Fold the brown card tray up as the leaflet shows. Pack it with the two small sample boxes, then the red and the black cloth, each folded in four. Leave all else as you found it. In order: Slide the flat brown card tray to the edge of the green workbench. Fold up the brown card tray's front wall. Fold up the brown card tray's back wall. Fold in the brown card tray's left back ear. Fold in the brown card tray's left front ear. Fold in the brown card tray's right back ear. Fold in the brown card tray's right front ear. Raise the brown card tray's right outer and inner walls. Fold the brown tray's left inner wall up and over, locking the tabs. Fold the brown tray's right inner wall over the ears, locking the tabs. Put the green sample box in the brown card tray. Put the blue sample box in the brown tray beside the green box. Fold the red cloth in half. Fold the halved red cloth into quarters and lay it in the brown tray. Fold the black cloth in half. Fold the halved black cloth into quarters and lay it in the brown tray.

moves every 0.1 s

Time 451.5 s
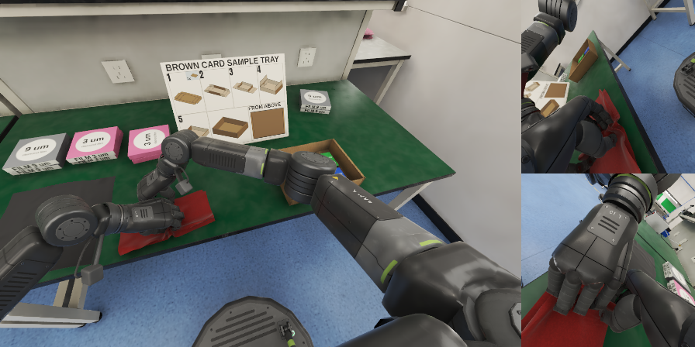C550 R436629322499600500408499460014t515533623i521561625m504564625r488562622l472563609e533581317 L444629306495598520408503461014t515466624i520438624m504435625r487438622l473436609e385597225 E483543

Rt501512497i500494498m500497499 Lt501490497i500503499m500503499
Rt501514496i500493498m500496499l500498500 Lt501487496i500505499m500504499r500502500l500502500
Rt501513495i500493498m500496499r500498500l500498500 Lt502484494i500508498m500505498
Rt501510496i500494498 Lt502487494i500507498
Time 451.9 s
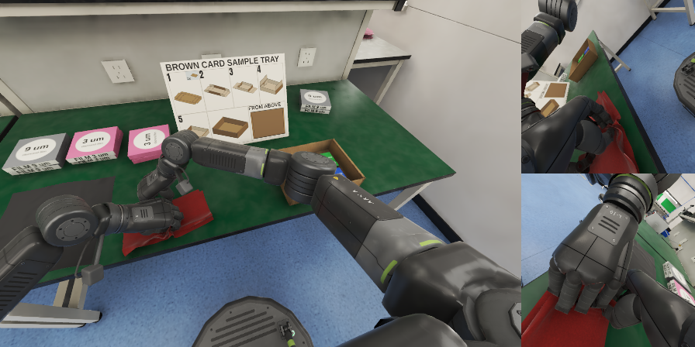C550 R436629322499600499408499460001t516543621i521557624m504560624r488558622l472560609e533581317 L444629306495598520408503461000t516455621i521441623m504440624r487440622l473439609e385597225 E483543

R502503500t502514494i499491497m500496499r500498500 L500503499t502485493i500510497m500505498r500501500l500501500
Rt502514494l500499500 Lt502484493r500501500l500501500
Rt502520491i499488496m500495499 Lt503482491i499512496m501505498l500501500
Rt503520490i500487495m500495498r500499500l500498500 L501504499t503481491i499513496m501506499r500502500l500502500
Rt503521490i500486495m500494498r500498500 Lt503481490
Ri499485495l501498500 Lt503480490m500506498
R502504500t503522490m500494498 L500504499t503479489i500514495m500506497r500502500l500501500
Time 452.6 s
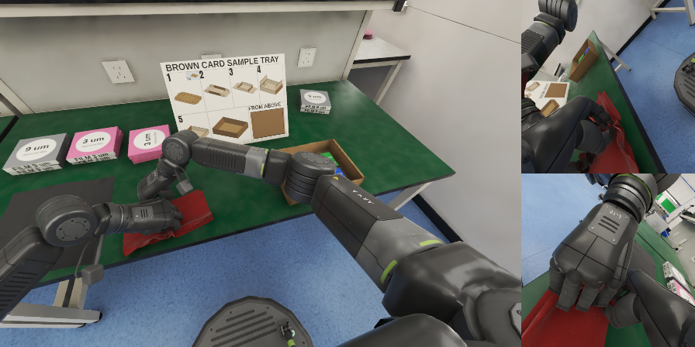C550 R436629323499600499408499460000t516543621i521557624m504558624r488555622l472557609e533581317 L444629306495598520408503461000t515455621i520442624m504441624r487443622l473441609e385597225 E483543

Rt503522489i499485494m500493497r500498500l500499500 L500503499l500501500
R502504501t503523489i500484494l500498500 Lm500506498
R502503501t503523488m501493497 Ll500501500
Rr500499500 L501504499
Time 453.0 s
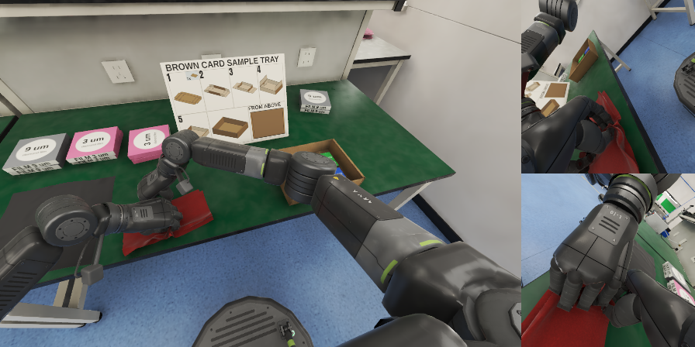C550 R436629322499600499408499460000t516543622i521557625m504557624r488554622l472555609e533581317 L444629306495598520408503461000t515455621i521442624m504442624r487444622l472442609e385597225 E483543

Rt503524488 Lt503479489m500507497
hold
Ri498484493m500493497r500499500 Li499514495
L500503499t503478489r500501500
Ri499483493
Li499515494m501507497l500501500
hold
L501503499
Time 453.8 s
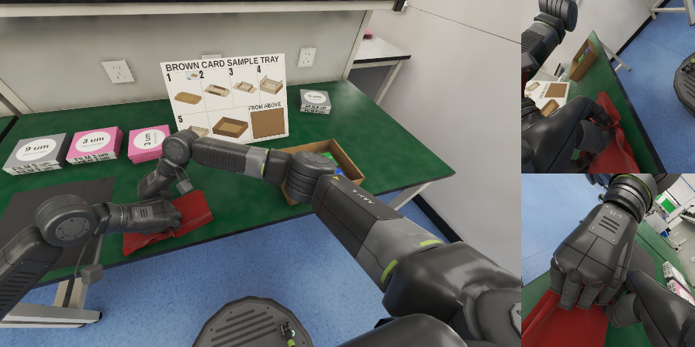C550 R436629323499600499408499460000t517543622i522557625m504557624r488552622l473555609e533581317 L444629306495598520408503461000t515454621i520441624m504442624r487445622l472443609e385597225 E483543

Rl500499500
hold
R502502499
R502500499 L501500499
R502496500m500493497 L501496499
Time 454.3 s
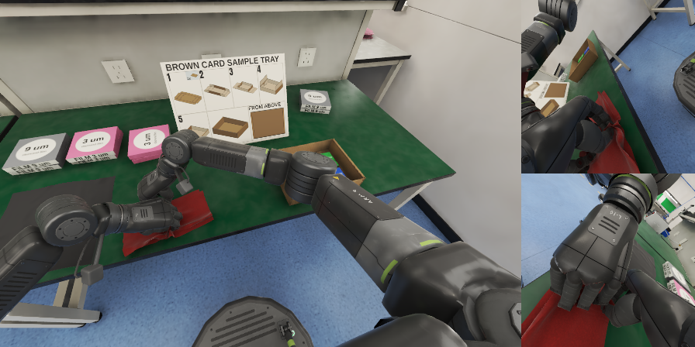C550 R437628322499600499408499460000t517544622i523557625m504557624r488552622l472554609e533581317 L444628305495598520408503461000t514454621i519441624m504442624r487445622l472444609e385597225 E483543

R501490500 L501490499
R501484500 L501485499
R501482499 L501482498t503487494i501511496m501505498
R501483500 L501483498t502495498i501507498m500502499
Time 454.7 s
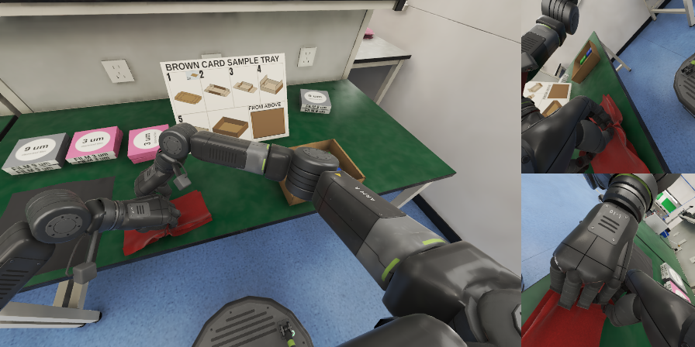C551 R437623322499600500408499460000t517544622i523557625m504556624r488552622l472554609e533579318 L444623305494598520408503461000t515454621i520441625m504442625r487445622l472444609e384596226 E483543

R501483500 L501483499
R501483500 L502483499m500503499
R501483499 L502483499
R501483499 L502483499
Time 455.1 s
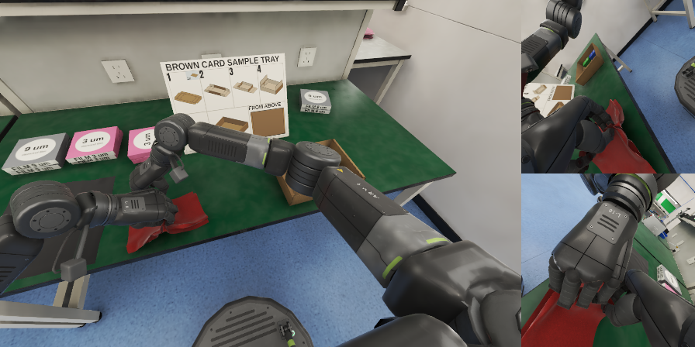C551 R437617322499600500408499460000t517544622i523557625m504556624r488552622l472554609e533576319 L445617305494598520408503461000t515455621i521442625m504442625r487445622l472444609e384594228 E483543

R501483499 L501484499t501493498
R501484500 L501485499
R500487500 L501487499
R500490499 L502490499r500501500
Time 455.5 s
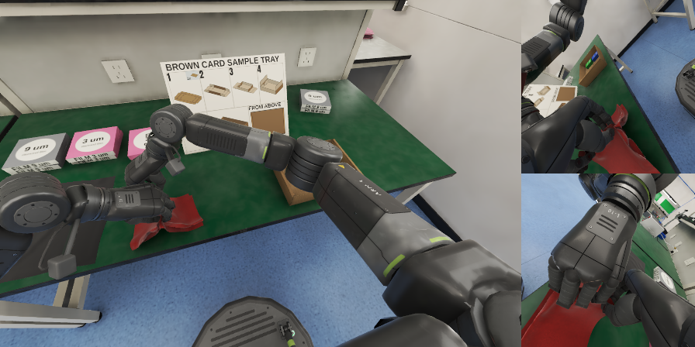C551 R437612322499600500408499460000t517544622i523557625m504556624r488552622l472554609e533573319 L445612305494598520408503460000t515455622i521442625m504442625r487445622l472444609e383592230 E483543

R501495499
Ll500501500
hold
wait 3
R501496500 L501495500
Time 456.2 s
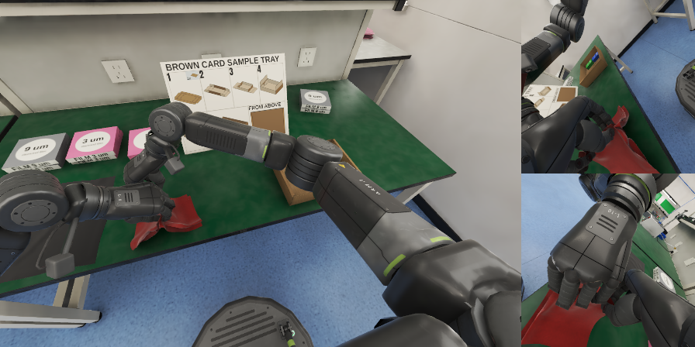C551 R437611322499600500408499460000t517544622i523557625m504556624r488552622l472554609e533573320 L445611305494598520408503461000t515455622i521442625m504442625r487446622l472444609e383591230 E483543

R501491500 L501491500
R501485499 L501486500
R501482499 L501483499
R501481500e499487503 L501480500
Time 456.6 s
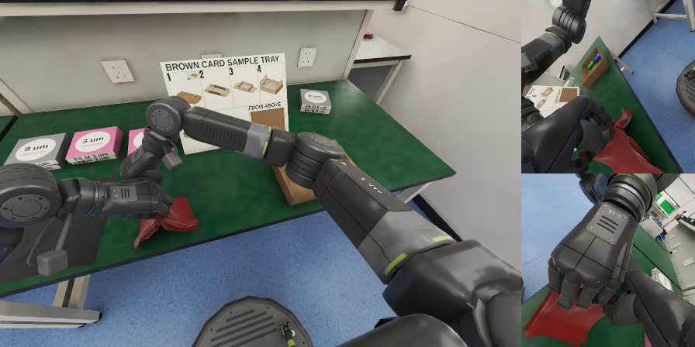C551 R437607322499600500408499460000t517544622i523557625m504556624r488552622l472554609e533571320 L445607305494598520408503461000t515455622i521442625m504442625r487446622l472444609e382590232 E483543

R501480500 L501480500
R501480500 L501480500
R501480499 L501481499
R501480499 L501480500
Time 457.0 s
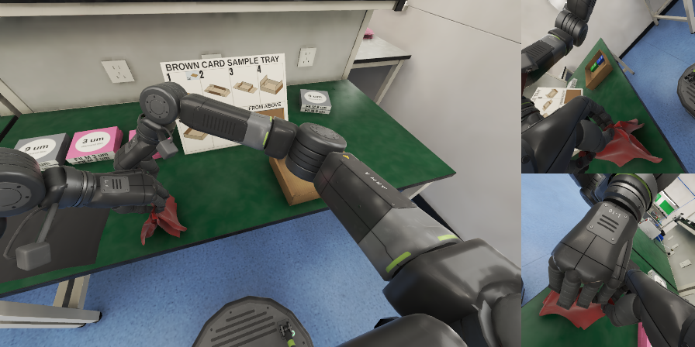C551 R437599322499600500408499460000t517544622i523557625m504556624r488552622l472554609e533566321 L445599305494598520408503461000t515455622i521442625m504442625r487446622l472444609e382587235 E483543

R501480499 L501480500
R501481499 L501480500
R501481499 L501481500
R501480500 L501480500
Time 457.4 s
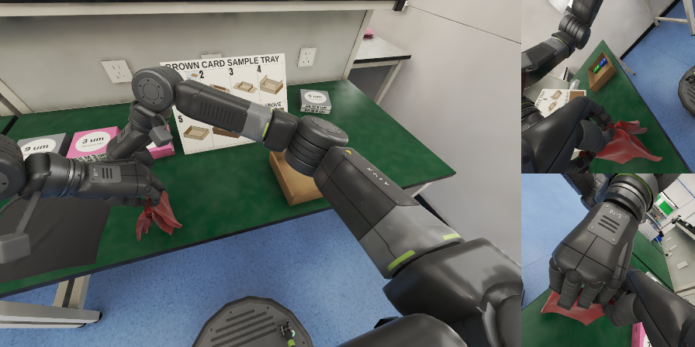C551 R437592322499600500408499460000t516544622i523557625m504556624r488552622l472554609e532562322 L445592305494598520408503461000t515455622i521442625m504442625r487446622l472444609e382584239 E483543

R502480500 L501481500
R501480499 L501480500
R501481499 L501481500
R501484499 L501484499
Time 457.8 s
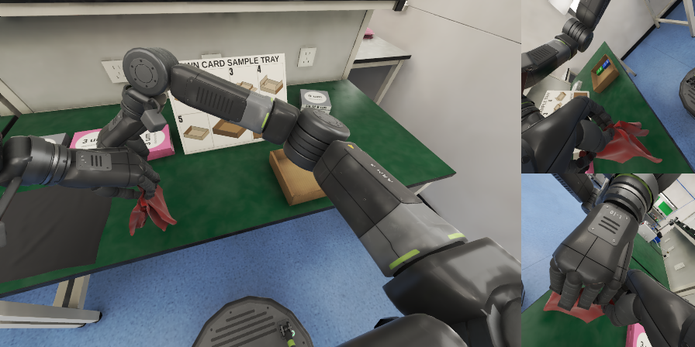C551 R437585322499600500408499460000t516544622i523557625m504556624r488552622l472554609e531558322 L445585305494598520408503461000t515455622i521442625m504442625r487446622l472444609e382581243 E483543

R501488499 L501488499
R501493499 L501493500
L501496500
hold
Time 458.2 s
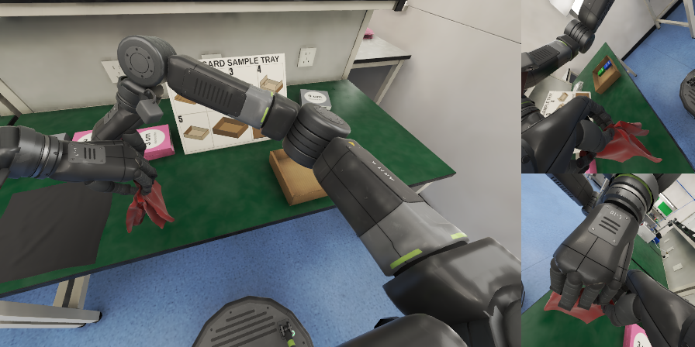C551 R437582322499600500408499460000t516544622i523557625m504556624r488552622l472554609e531557322 L444582306494598520408503460000t515455622i521442625m504442625r487446622l472444609e382579244 E483543

hold
hold
hold
hold
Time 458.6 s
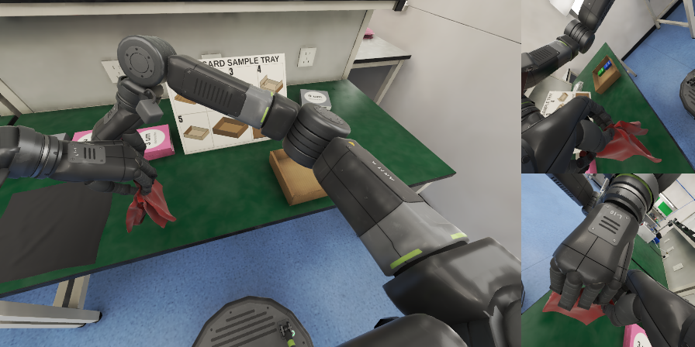C551 R437582322499600500408499460000t516544622i523557625m504556624r488552622l472554609e531557322 L445582305494598520408503461000t515455622i521442625m504442625r487446622l472444609e382579244 E483543

hold
hold
hold
hold
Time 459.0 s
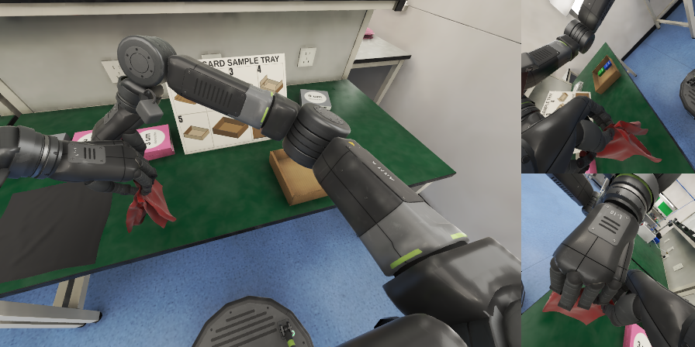C551 R437582322499600500408499460000t516544622i523557625m504556624r488552622l472554609e531557322 L445582305494598520408503461000t515455622i521442625m504442625r487446622l472444609e382579244 E483543

hold
hold
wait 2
B501497499
B502488497
